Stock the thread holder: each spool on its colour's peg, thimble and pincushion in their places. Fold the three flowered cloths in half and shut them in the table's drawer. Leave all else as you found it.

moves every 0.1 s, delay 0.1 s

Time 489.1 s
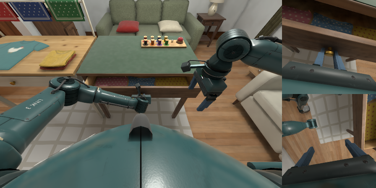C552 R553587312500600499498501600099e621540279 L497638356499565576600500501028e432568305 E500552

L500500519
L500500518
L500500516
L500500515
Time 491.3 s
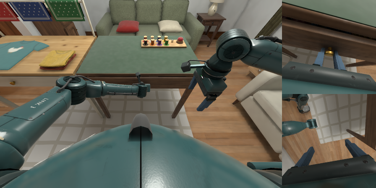C552 R553587312500600499498501600099e621540279 L497638377499565576600500501028e438568306 E500552

L500499503
L500499504
L500499504
L500499503
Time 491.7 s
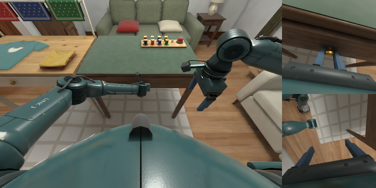C552 R553587312500600499498501600099e621540279 L497638379499565576600500501028e438568306 E500552

L500499503
L500499504
L500499504
L500499503
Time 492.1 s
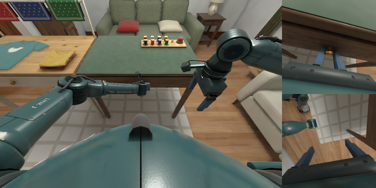C552 R553587312500600499498501600099e621540279 L497638380499565576600500501028e439568306 E500552

L500499503
L500499504
L500499504
L500499504
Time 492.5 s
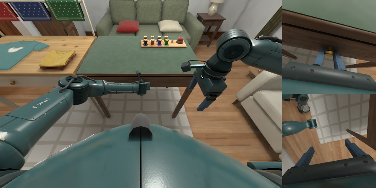C552 R553587312500600499498501600099e621540279 L497638381499565576600500501028e440568306 E500552

L500499503
L500499503
L500499504
L500500500
hold
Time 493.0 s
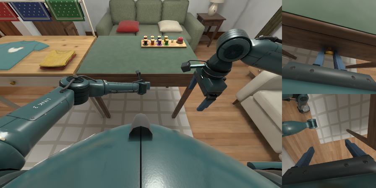C552 R553587312500600499498501600099e621540279 L497638382499565576600500501028e440568306 E500552

hold
hold
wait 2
L500499500500500500532
hold
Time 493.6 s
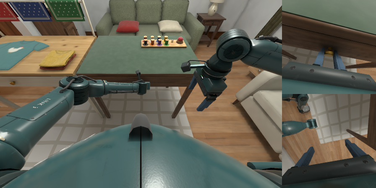C552 R553587312500600499498501600099e621540279 L497638382499565576600500501028e440568306 E500552

hold
hold
hold
hold
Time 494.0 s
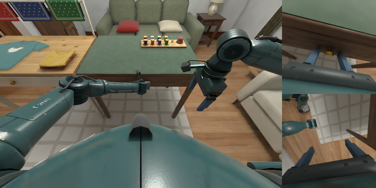C552 R553587312500600499498501600099e621540279 L497637382499565576600500501060e440568306 E500552

hold
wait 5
L500499498501500500505
L500498495501500500509
L500496492
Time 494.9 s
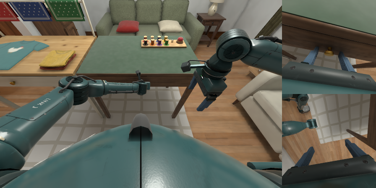C552 R553587312500600499498501600099e621540279 L497637381499564577600500501068e440568306 E500552

L500494490500500500504
L500492488
L500491486500500500504
L498491486
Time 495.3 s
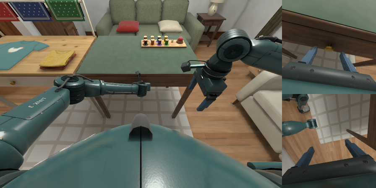C552 R553587312500600499498501600099e621540279 L497634376499564577600500501076e436567306 E500552

L497491485
L494489484499500500500e487491502
L490487482498500500505
L484485480496500501500
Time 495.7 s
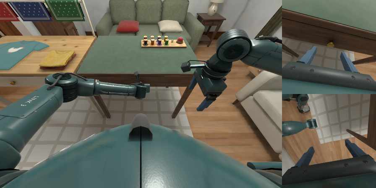C552 R553587312500600499498501600099e621540279 L495629369499565576600500501081e431565306 E500552

L480483480496500500503
L477482479495499500500
L476482479495499500500
L476482479495500500500e472484495
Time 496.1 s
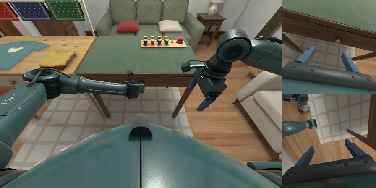C552 R553587312500600499498501600099e621540279 L486622360499569572600500501085e419560305 E500552

L476482478495500500505e473483494
L476482478495500501500e472484492
L476481478495500501503e473486490
L476481479495499500500e472486488
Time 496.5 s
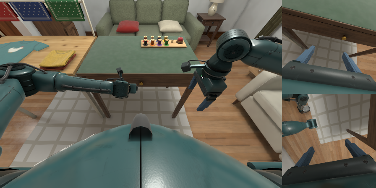C552 R553587312500600499498501600099e621540279 L477615351499574568600500501090e407553302 E500552

L475482479494499500500e474484487
L476482479494500500500
L476481478495500500505
L476481478495500500500
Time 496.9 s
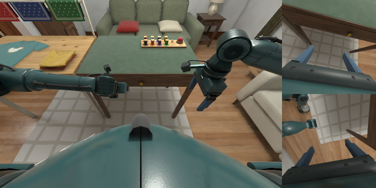C552 R553587312500600499498501600099e621540279 L466605340500579561600500501097e395547296 E500552

L476482479495500500500
L476482479495500501500
L476481479495500501500
L479483480495500500500
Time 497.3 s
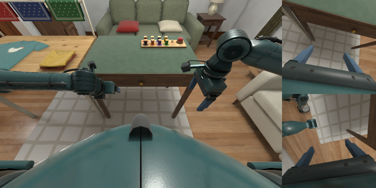C552 R553587312500600499498501600099e621540279 L455597330499583555600500501098e384541287 E500552

L482486483496499500503
L487490488497499500500
L492494493
hold
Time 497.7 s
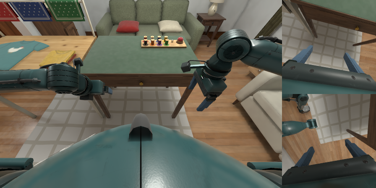C552 R553587312500600499498501600099e621540279 L448591324500586551600500501101e377537277 E500552

hold
hold
hold
hold
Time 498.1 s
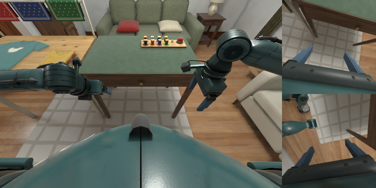C552 R553587312500600499498501600099e621540279 L448591323499586551600500502101e376537276 E500552

hold
hold
hold
hold
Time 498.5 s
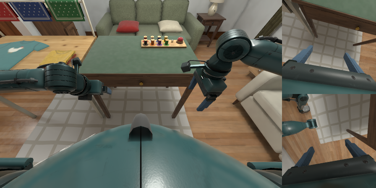C552 R553587312500600499498501600099e621540279 L448591323499586551600500502101e376537276 E500552

done
